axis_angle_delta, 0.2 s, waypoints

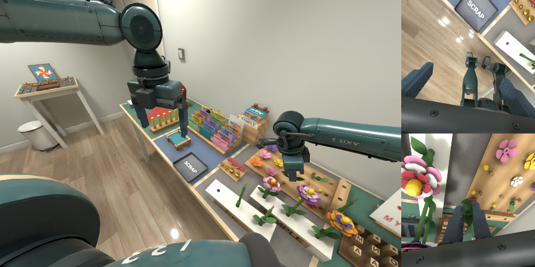R 474 -174 152, 1 -39 -92, 100 1 1, 16. L 353 222 340, 0 0 -100, 0 -100 0, 110. Base. Camera 110 29 550, 74 27 -62, 34 -94 0

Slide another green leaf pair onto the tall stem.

right position: -1.8 4.4 2.6; rotation: 0.01 0.09 1.00 7.0; gripper: 1.4
left position: 0.0 0.0 0.0
base: 0.0 0.0 0.0
